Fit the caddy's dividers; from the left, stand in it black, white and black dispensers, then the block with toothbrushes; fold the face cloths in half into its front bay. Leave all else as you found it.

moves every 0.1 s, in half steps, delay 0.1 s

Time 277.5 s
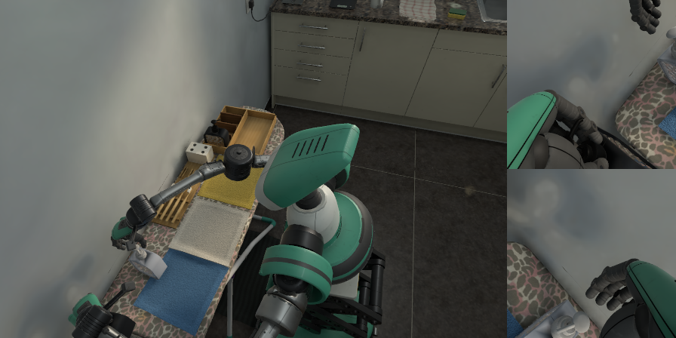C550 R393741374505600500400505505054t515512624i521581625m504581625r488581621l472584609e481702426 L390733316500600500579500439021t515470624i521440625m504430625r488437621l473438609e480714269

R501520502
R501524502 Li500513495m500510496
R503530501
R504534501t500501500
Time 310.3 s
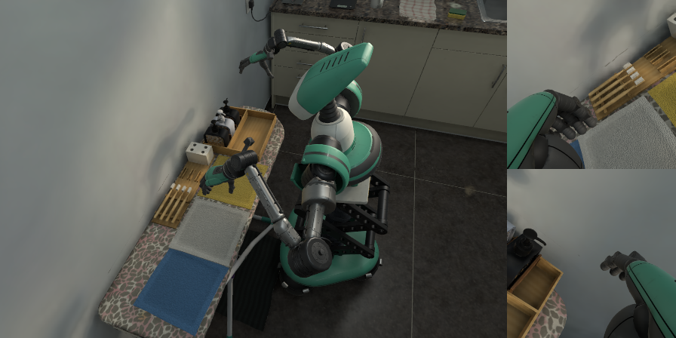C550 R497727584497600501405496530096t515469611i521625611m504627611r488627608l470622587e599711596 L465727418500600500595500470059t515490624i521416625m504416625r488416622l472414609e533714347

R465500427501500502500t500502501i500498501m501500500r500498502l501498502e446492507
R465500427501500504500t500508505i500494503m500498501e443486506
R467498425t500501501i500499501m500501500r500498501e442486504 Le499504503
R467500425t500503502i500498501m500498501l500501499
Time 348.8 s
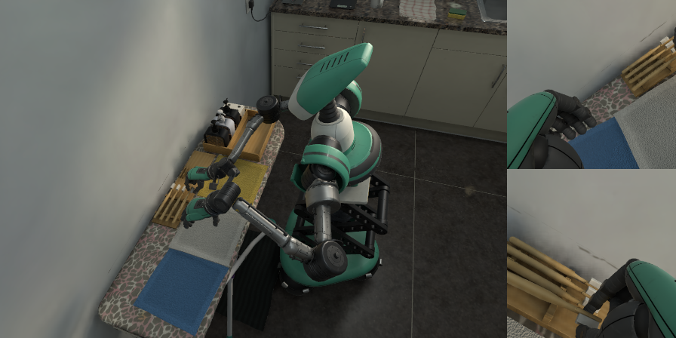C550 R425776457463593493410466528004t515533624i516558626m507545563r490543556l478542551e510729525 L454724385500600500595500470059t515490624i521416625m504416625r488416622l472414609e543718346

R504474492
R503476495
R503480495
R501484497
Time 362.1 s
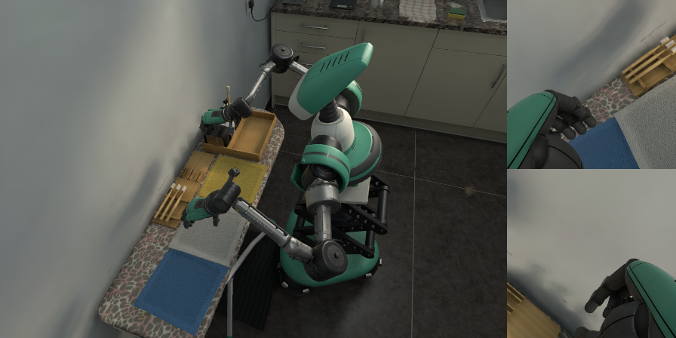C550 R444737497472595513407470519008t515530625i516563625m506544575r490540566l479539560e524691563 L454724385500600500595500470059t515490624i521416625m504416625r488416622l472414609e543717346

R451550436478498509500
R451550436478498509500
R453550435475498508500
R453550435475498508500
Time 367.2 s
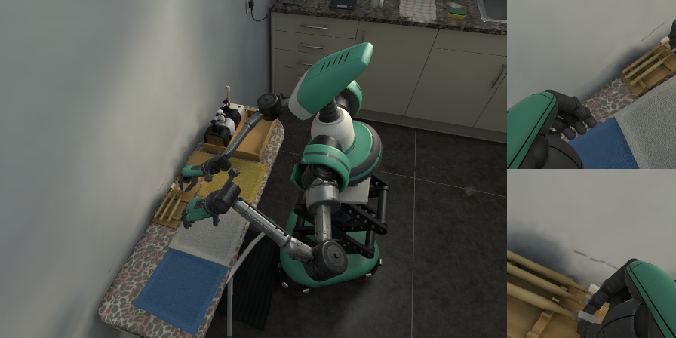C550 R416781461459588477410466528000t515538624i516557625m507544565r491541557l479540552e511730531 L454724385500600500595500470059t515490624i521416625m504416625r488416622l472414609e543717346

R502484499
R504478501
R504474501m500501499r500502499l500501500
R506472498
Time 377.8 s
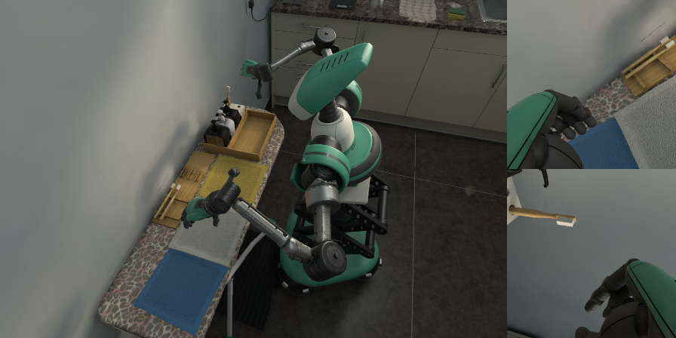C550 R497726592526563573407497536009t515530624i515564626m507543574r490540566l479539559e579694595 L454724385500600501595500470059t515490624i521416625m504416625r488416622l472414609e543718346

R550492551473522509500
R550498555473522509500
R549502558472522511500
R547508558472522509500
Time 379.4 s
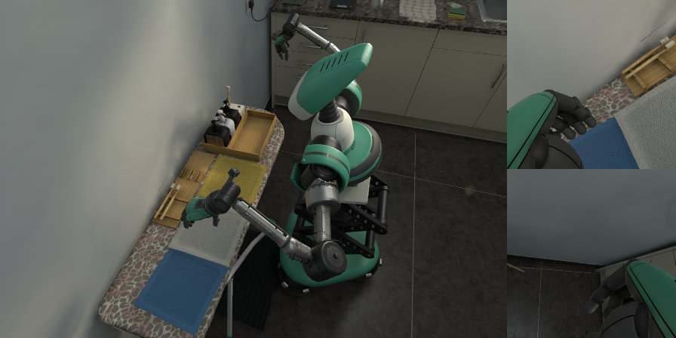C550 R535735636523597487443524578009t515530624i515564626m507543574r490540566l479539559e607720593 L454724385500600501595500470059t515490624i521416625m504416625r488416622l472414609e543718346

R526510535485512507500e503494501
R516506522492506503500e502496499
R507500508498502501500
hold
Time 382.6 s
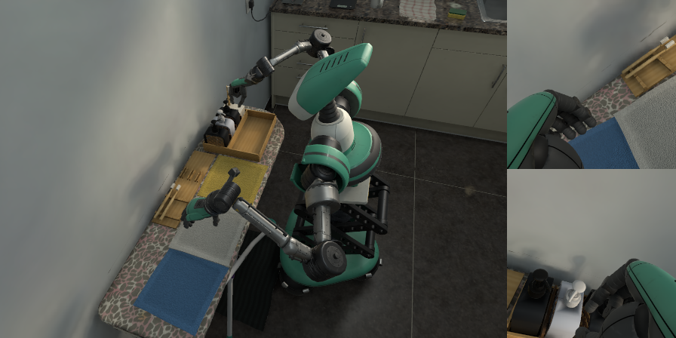C550 R472729538480596481414493551009t515530624i515564626m507543574r490540566l479539559e566692593 L454724385500600500595500470059t515490624i521416625m504416625r488416622l472414609e543718346

R437504418501490515500
R438508420502490512500
R438512420502490512500
R439520423500490513500
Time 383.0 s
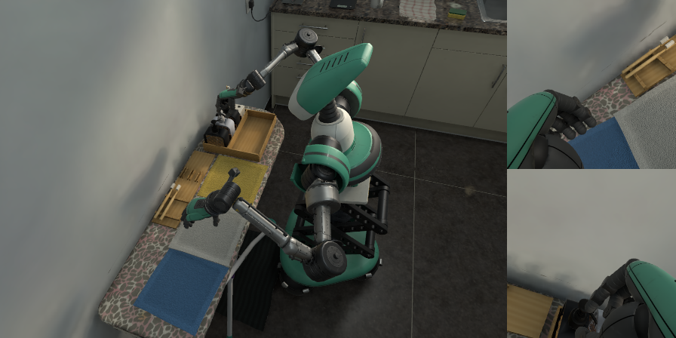C550 R459731520474594480412485544009t515530624i515564626m507543574r490540566l479539559e549687584 L454724385500600500595500470059t515490624i521416625m504416625r488416622l472414609e543718346

R439528425500492513500
R438536428501494510500e431508445
R439542430501494508500e433510438
R439544432501494508500
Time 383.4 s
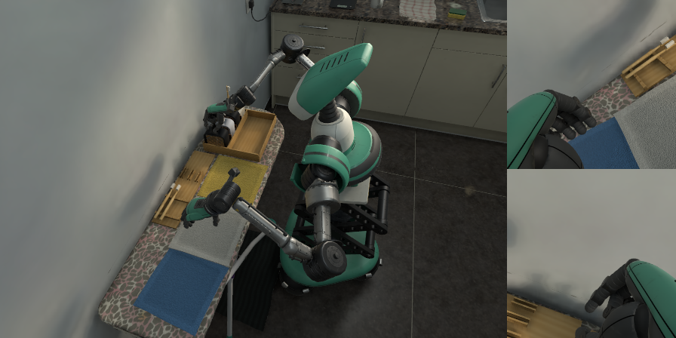C550 R444738502468592479410478538009t515530624i515564626m507543574r490540566l479539559e531688570 L454724385500600500595500470059t515490624i521416625m504416625r488416622l472414609e543718346

R439548432501494510500
R438548432501494510500
R438548432501496508500
R439548432501496508500
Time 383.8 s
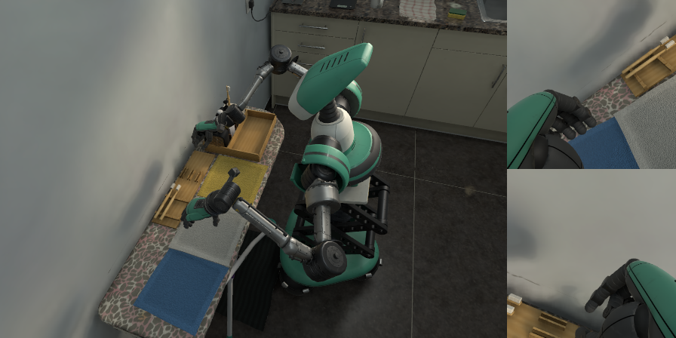C550 R433746489465591478410473534009t515530624i515564626m507543574r490540566l479539559e521693560 L454724385500600500595500470059t515490624i521416625m504416625r488416622l472414609e543718346

R440550433501494510500
R441554437501494510500
R443556441501494508500
R449558447e477566432
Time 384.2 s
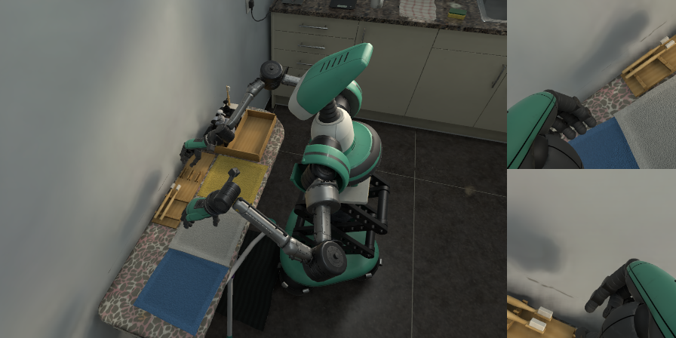C550 R421757474461589477410469530009t515530624i515564626m507543574r490540566l479539559e512702544 L454724385500600500595500470059t515490624i521416625m504416625r488416622l472414609e543718346

R456556456502500506500e484578440
R467550469e493574454
R477540482e498560469
R488522496
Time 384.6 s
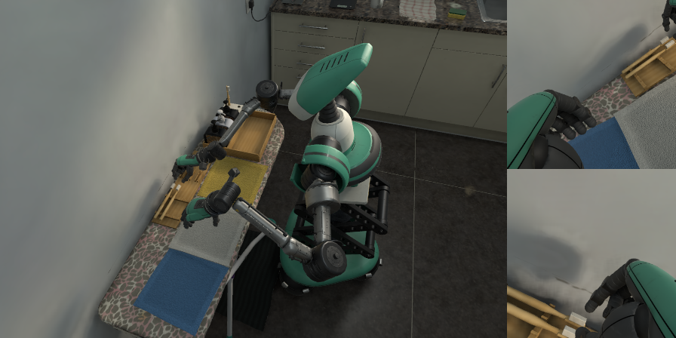C550 R412769464460589477410466528009t515530624i515564626m507543574r490540566l479539559e509716531 L454724385500600500595500470059t515490624i521416625m504416625r488416622l472414609e543718346

R496510501
hold
hold
hold
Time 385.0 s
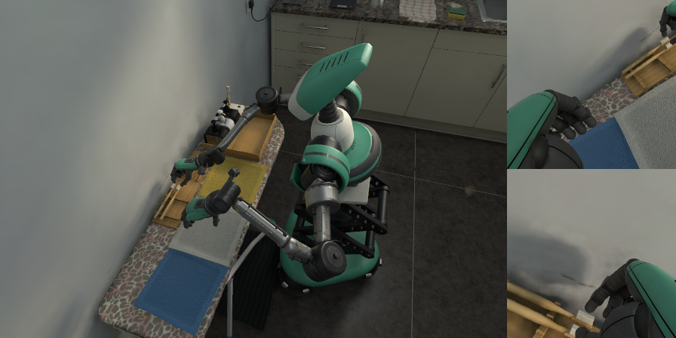C550 R411772463459588478411465528009t515530624i515564626m507543574r490540566l479539559e509720529 L454724385500600500595500470059t515490624i521416625m504416625r488416622l472414609e543718346

hold
hold
hold
R499498503
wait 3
R500504500
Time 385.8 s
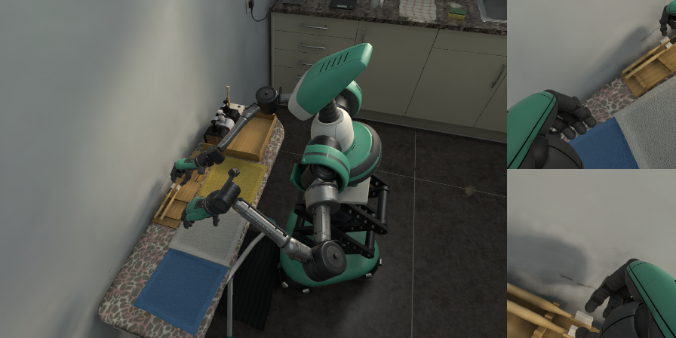C550 R410772464459588478411465528009t515530624i515564626m507543574r490540566l479539559e509720529 L454724385500600500595500470059t515490624i521416625m504416625r488416622l472414609e543718346

R500508500e503516501
R500514500e504524501
R501518502e504526501
R500520500e504524499
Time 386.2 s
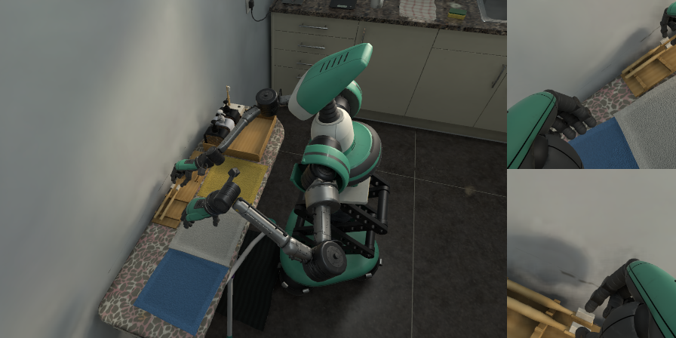C550 R410775464459588478411465528009t515530624i515564626m507543574r490540566l479539559e509724529 L454724385500600500595500470059t515490624i521416625m504416625r488416622l472414609e543718346

R500522500e504524499
R500522500e503524497
R498520501498500501500e505520496
R500516500e503516497
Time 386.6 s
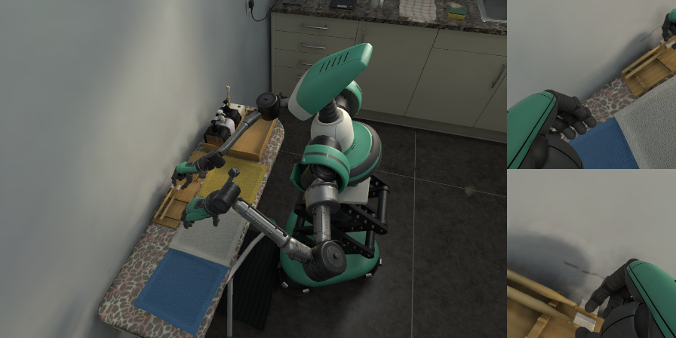C550 R410779464459588478410466528009t515530624i515564626m507543574r490540566l479539559e510728529 L454724385500600500595500470059t515490624i521416625m504416625r488416622l472414609e543718346

R500510500
hold
R500500500
hold
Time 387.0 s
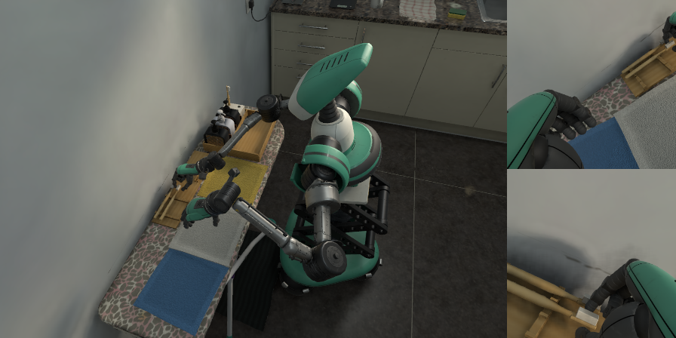C550 R410781464459588477411466528009t515530624i515564626m507543574r490540566l479539559e510730528 L454724385500600500595500470059t515490624i521416625m504416625r488416622l472414609e543718346

hold
hold
hold
R500500500t500504500i500496500
hold
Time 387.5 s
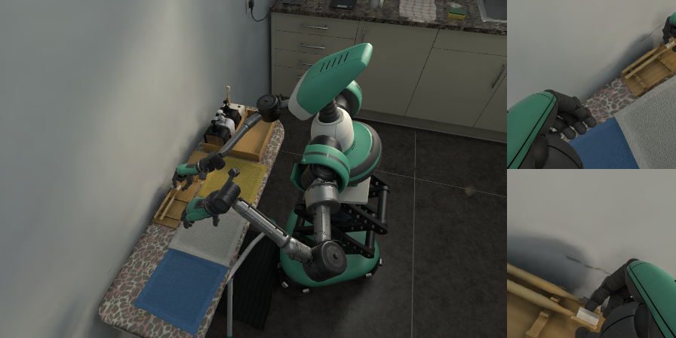C550 R410781464459588477411466528009t515530624i515564626m507543574r490540566l479539559e510730528 L454724385500600500595500470059t515490624i521416625m504416625r488416622l472414609e543718346

R500500500i500496500
Rt500503500i500496500
Rt500503500i500496500
Ri501495500
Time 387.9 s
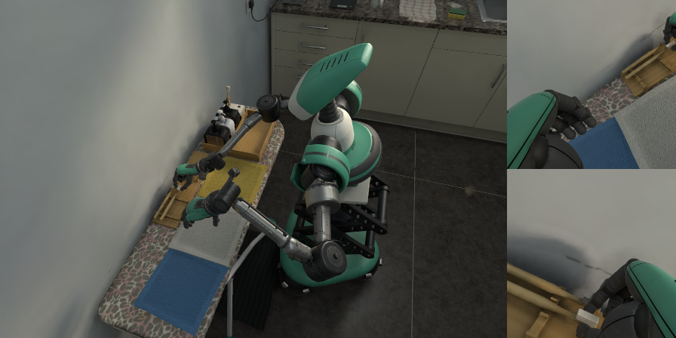C550 R410781464459588477411465528002t515534624i516559626m507543574r490540566l479539559e510730528 L454724385500600500595500470059t515490624i521416625m504416625r488416622l472414609e543718346

Rt500499500i500499500
Rt501503499i501495498r500500499
Rt501508498i501492497m500500497r500500497l500500498
Rt501511497i502489496l501500497
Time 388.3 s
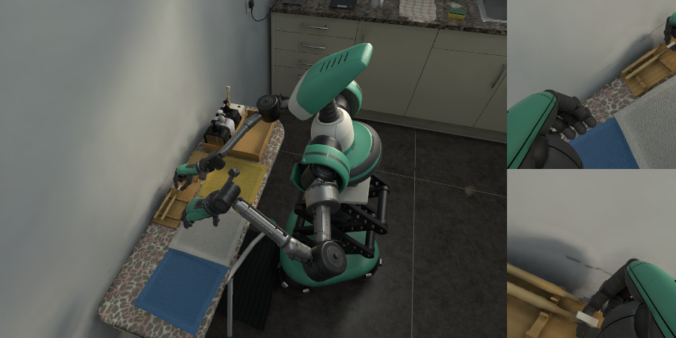C550 R410781464459588477411466528000t515534624i516556625m507543574r490540566l479539559e510730528 L454724385500600500595500470059t515490624i521416625m504416625r488416622l472414609e543718346

Rm500500497r500500497
Rt501511497m500500497r500500497l501501497
Rm500500497
Rm500500497r500500497l500500498
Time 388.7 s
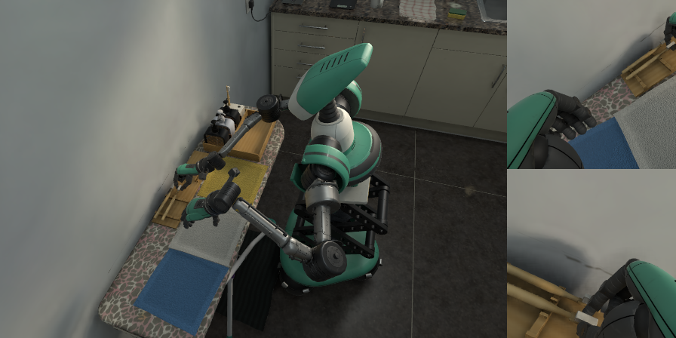C550 R410781464459588477411465528000t515536624i516555625m507544570r491540562l479540556e510730528 L454724385500600500595500470059t515490624i521416625m504416625r488416622l472414609e543718346

Rm500500497r499500497l500500498
hold
Rm500500497r500501497l500501498
R501498502
R501492502m500500497r500501498l500501498
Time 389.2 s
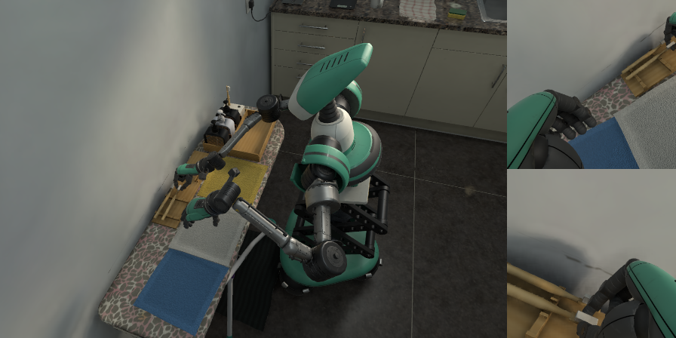C550 R410781464459588477411465528000t515536624i516556625m507544566r490540558l479540553e510730528 L454724385500600500595500470059t515490624i521416625m504416625r488416622l472414609e543718346

R502484499
R504478499
R506474498m500501499r500502499l500501499
R506472498
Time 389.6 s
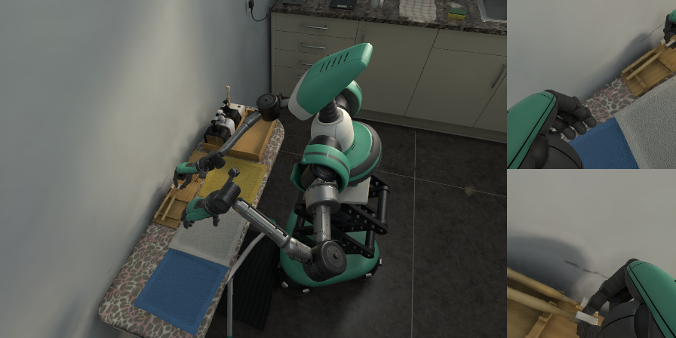C550 R410779464459588477411465529000t515536624i516556625m507544563r490541557l478541551e510729529 L454724385500600500595500470059t515490624i521416625m504416625r488416622l472414609e543718346

R508470497
R508470497
R508472497
R506474500
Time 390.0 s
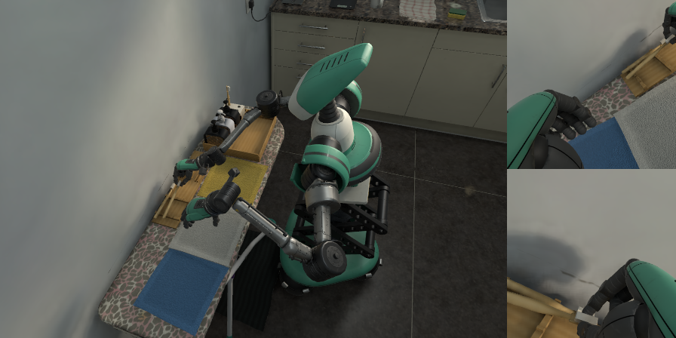C550 R412772463459588477411465528000t515536624i516556625m507545563r490543556l478542551e510725531 L454724385500600500595500470059t515490624i521416625m504416625r488416622l472414609e543718346

R506476500
R506482498
R504488499
hold
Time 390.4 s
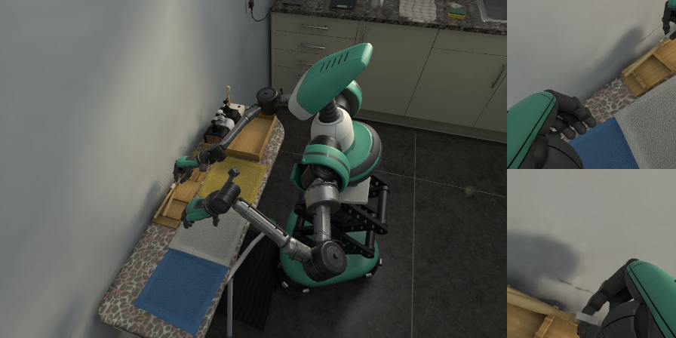C550 R413768463459588477411465529000t515536624i516556625m507545563r490543556l478542551e509723533 L454724385500600500595500470059t515490624i521416625m504416625r488416622l472414609e543718346

R500498500
hold
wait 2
Rt502511496
R502500499
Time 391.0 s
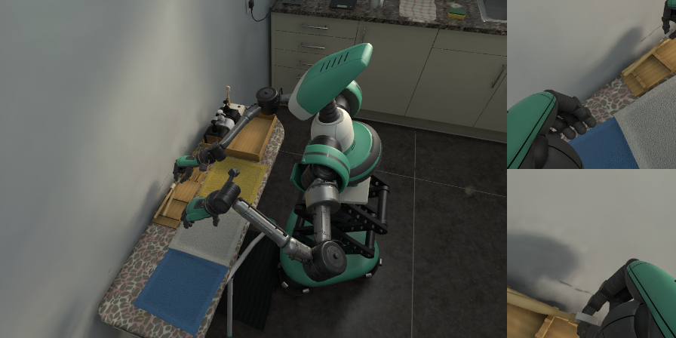C550 R413767463459588477411466529000t515536624i516556625m507545563r490543556l478542551e509723533 L454724385500600500595500470059t515490624i521416625m504416625r488416622l472414609e543718346

hold
hold
R500498500
hold
R502496499502500499500
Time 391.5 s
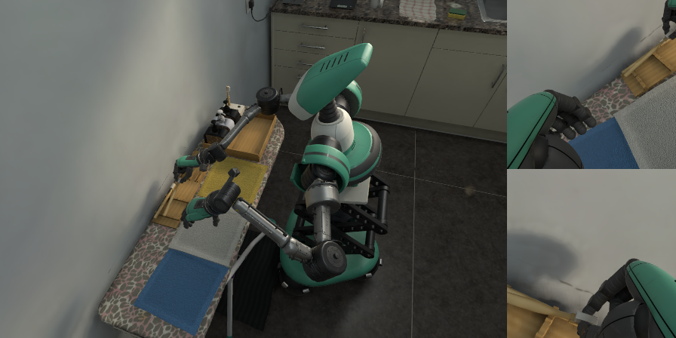C550 R413767463459588477411466529000t515537624i516556625m507545563r490543556l478542551e509723533 L454724385500600500595500470059t515490624i521416625m504416625r488416622l472414609e543718346

R512486504506500498500
R523474507511500496500
R534458514518502492500t503510497
R544448519526504489500
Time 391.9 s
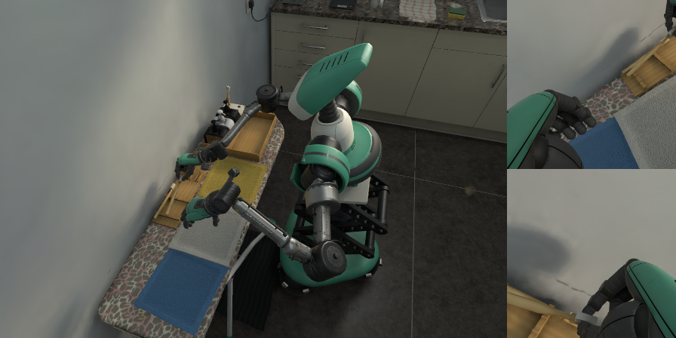C550 R417763465461591484410466526000t515537624i516556625m507545563r490543556l478542551e509719534 L454724385500600500595500470059t515490624i521416625m504416625r488416622l472414609e543718346

R553438520530504488500
R558434521532502487500
R557434525532502487500
R556436528534504487500
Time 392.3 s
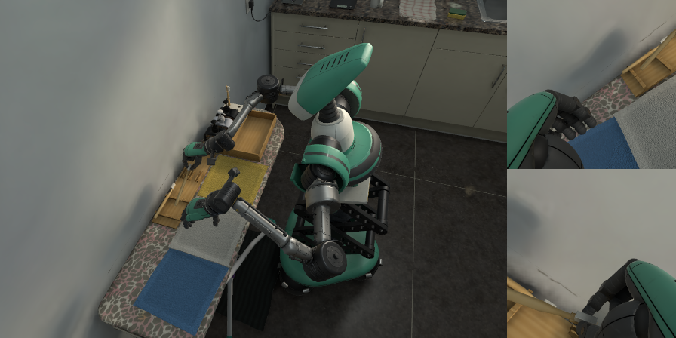C550 R429750470468595505408468521000t516536624i516556625m507545563r490543556l478542550e510708537 L454724385500600501595500470059t515490624i521416625m504416625r488416622l472414609e543718346

R555442532534504487500
R554448537534504487500
R550456544533504485500
R547462552533504485500e511466513
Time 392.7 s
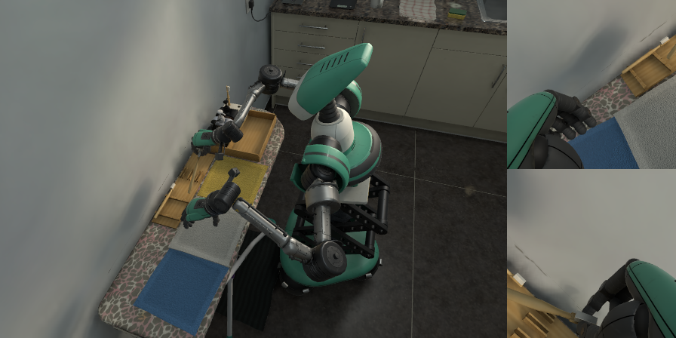C550 R440739478477593527405472517000t516536624i516556625m507545563r490543556l478542550e512698539 L454724385500600501595500470059t515490624i521416625m504416625r488416622l472414609e543718346

R546468556534504487500e513470519
R547470558534504487500e513472519
R545470559532504487500
R545472559532504487500e520458516 Le500502500
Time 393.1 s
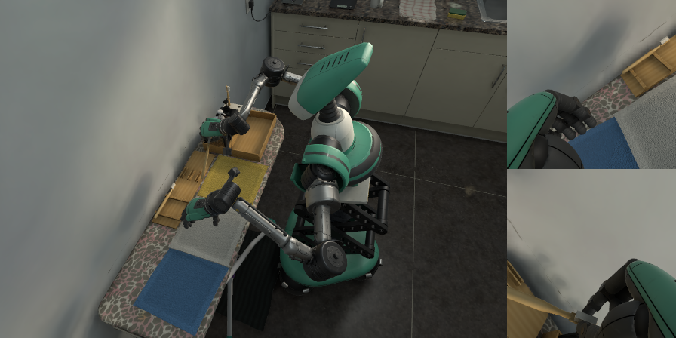C550 R450732491486586548404477513000t516536624i516556625m507545563r490543556l478542550e514692543 L454724385500600500595500470059t515490624i521416625m504416625r488416622l472414609e543718346

R545472559534504487500e528436510
R545472559534504487500e535426505
R545470559534504487500e540426501
R545472559532504487500e539438504
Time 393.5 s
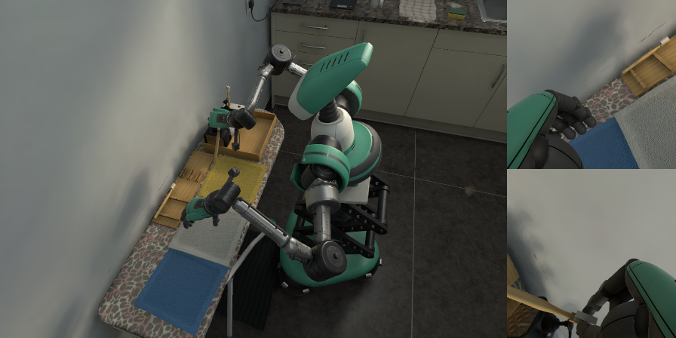C550 R460726504494574567402483510000t516536624i516556625m507545563r490543556l478542550e522678545 L454724385500600501595500470059t515490624i521416625m504416625r488416622l472414609e543718346

R544476563532504487500e540446506
R541480566530504488500e539454510
R537488574524504490500e536470526
R534492577520504491500e542470532
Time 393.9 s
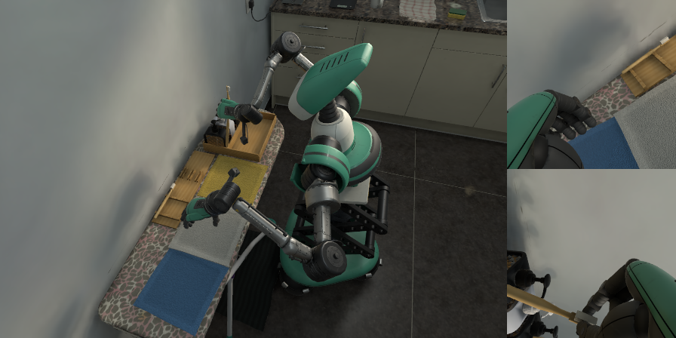C550 R469722518501558581401489509000t516536624i516556625m507545563r490543556l478542550e530669549 L454724385500600501595500470059t515490624i521416625m504416625r488416622l472414609e543718346

R531494582518504492500e549466532
R530498585516502492500
R528498585517502494500
R529500587517502494500e537506555
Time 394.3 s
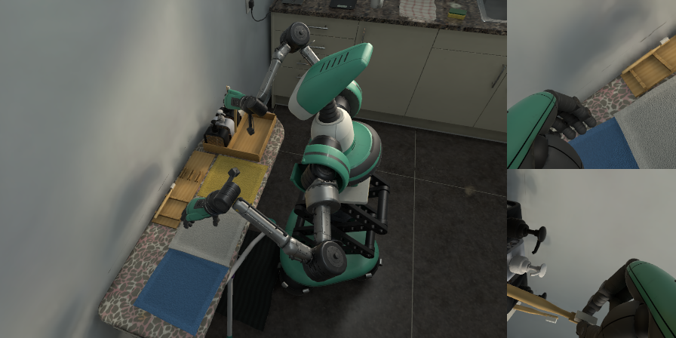C550 R474721534504549587401492510000t516536624i516556625m507545563r490543556l478542550e537664554 L454724385500600501595500470059t515490624i521416625m504416625r488416622l472414609e543718346

R528500585517502494500e537510555
R526500586515502493500
R520500586515502493500
R512500587513502496500e538520551
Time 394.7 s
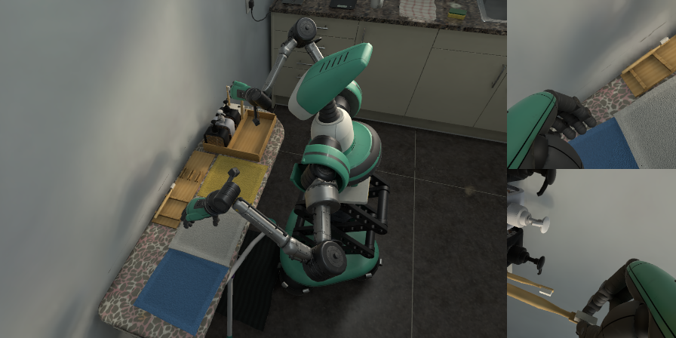C550 R481720554508537592401496510000t516536624i516556625m507545563r490543556l478542550e548666568 L454724385500600501595500470059t515490624i521416625m504416625r488416622l472414609e543718346

R497502585508502497500e533534556
R485502583e532546559
R477506577e525548551
R471508566e518536534
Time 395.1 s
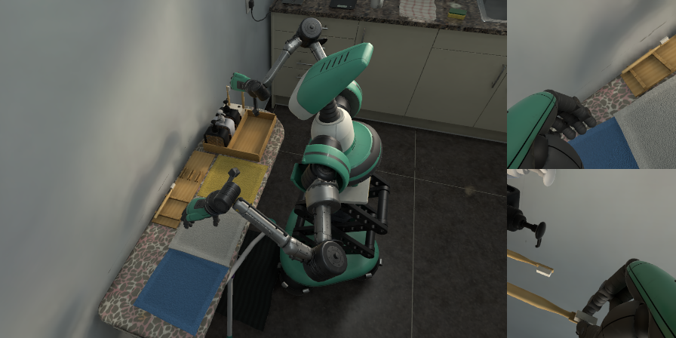C550 R478721572509534593401497511000t516536624i516556625m507545563r490543556l478542550e555674580 L454724385500600500595500470059t515490624i521416625m504416625r488416622l472414609e543718346

R471514545
R475518525
R482512510
hold
